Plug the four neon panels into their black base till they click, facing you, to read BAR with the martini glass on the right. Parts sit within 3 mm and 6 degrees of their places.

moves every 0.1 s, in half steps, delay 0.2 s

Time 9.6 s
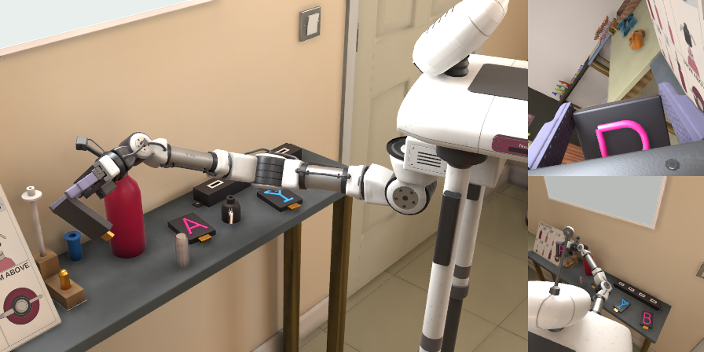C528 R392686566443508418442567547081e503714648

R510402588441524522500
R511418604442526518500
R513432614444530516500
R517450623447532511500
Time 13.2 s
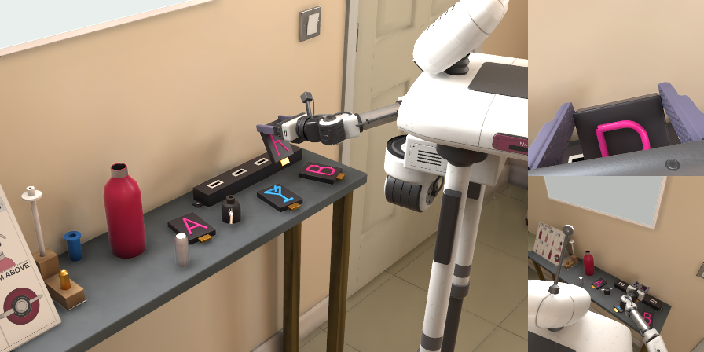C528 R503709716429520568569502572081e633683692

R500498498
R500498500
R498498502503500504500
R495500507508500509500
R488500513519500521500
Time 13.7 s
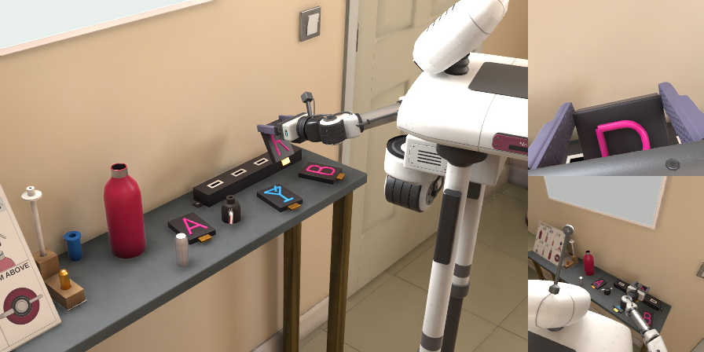C528 R503709716429520568569501572081e634683691

R483500518527500531500
R480500522532500536500
R480500521534500536500
R481500518531502532500e473608510
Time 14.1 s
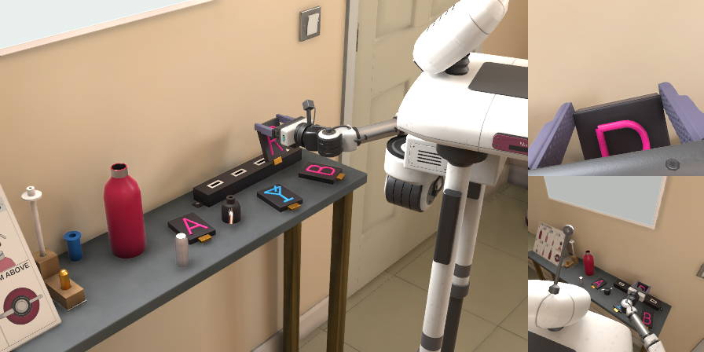C528 R500710719427499569569502573081e633697695

R484502513526500527500
R492502510516500517500
R496502503
R500510500502500502500
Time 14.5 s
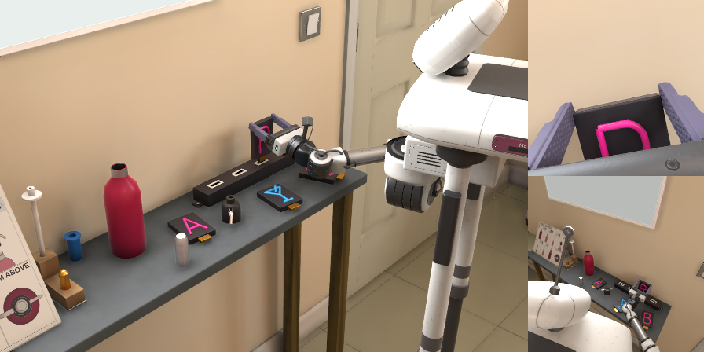C528 R497711722431471566569503573081e628720697

R500518500
R500518502
R500514500
hold
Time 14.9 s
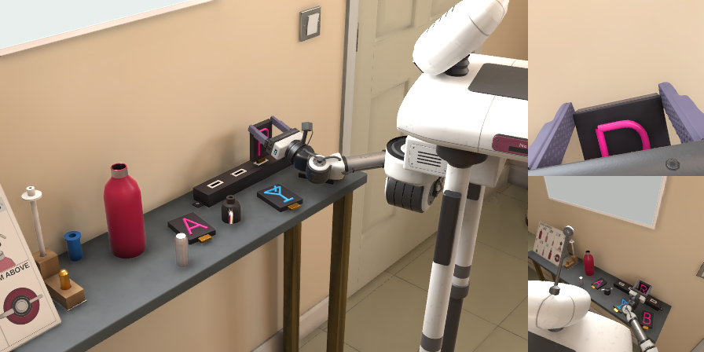C528 R497713722431469566569502573081e627725697

hold
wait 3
R500502500
R500508500
R500512500
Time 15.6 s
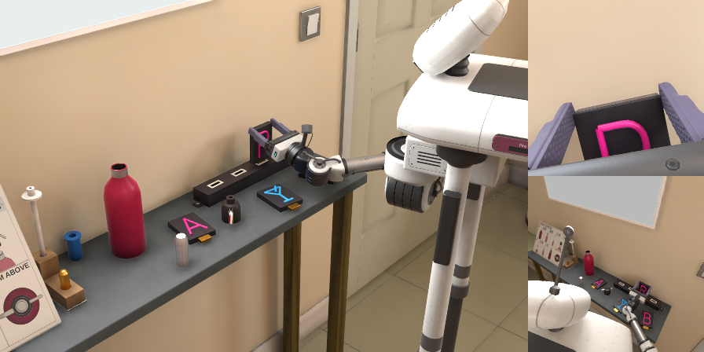C528 R497715722431469566569502573081e627726696

R500512500
R500510500
R500514502
R500520502
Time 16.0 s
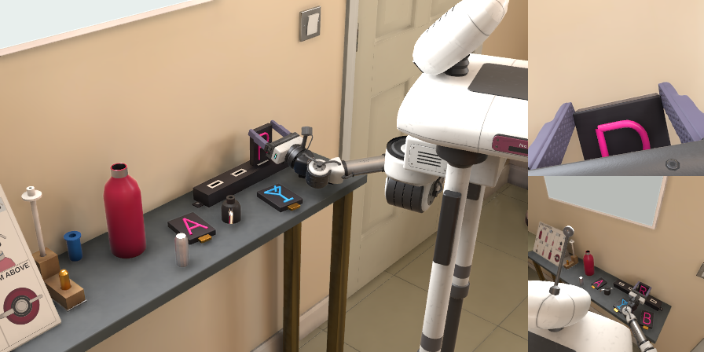C528 R497716722431468565569502573081e627727696

R498524502
R498528502
R499532504
R498502502500500500500
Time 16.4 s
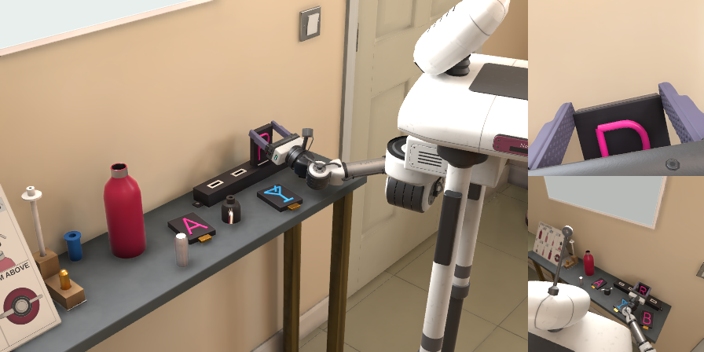C528 R497717722432466565568502573081e627729696

R501502504495500497500
hold
hold
hold
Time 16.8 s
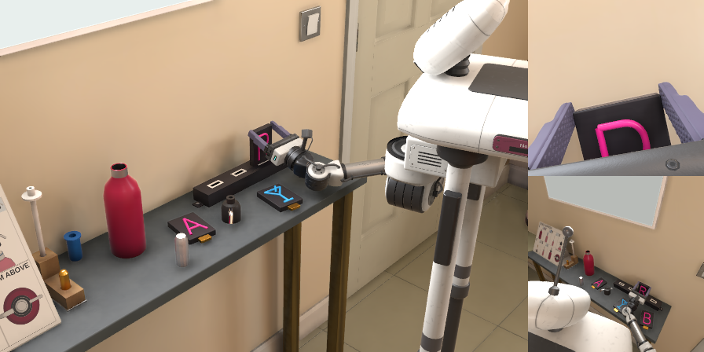C528 R496717722432466565568502573081e627729696

hold
R503504504498500498512
R503504504495500497500
hold
hold
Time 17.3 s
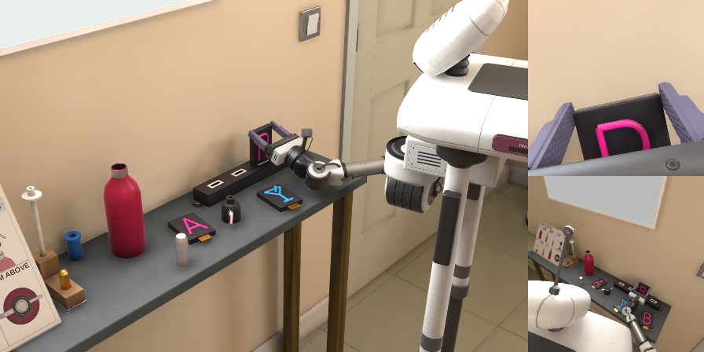C528 R496717722432466565568502573081e627729696

hold
hold
hold
R504500497498502498500
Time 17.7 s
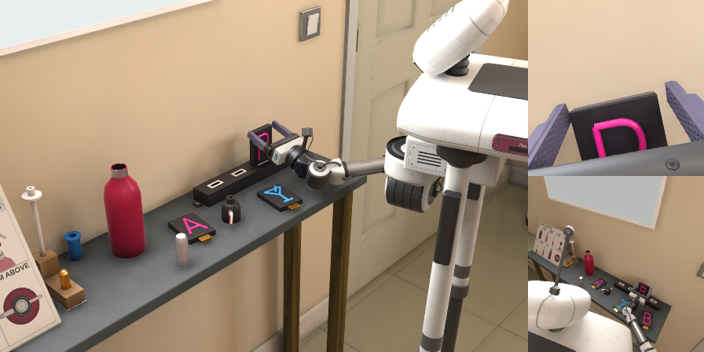C528 R497717723431468565568502573093e628728696

R507502494497502496500
R508502490491504487500
R509504486483508475500
R507508484472512465500
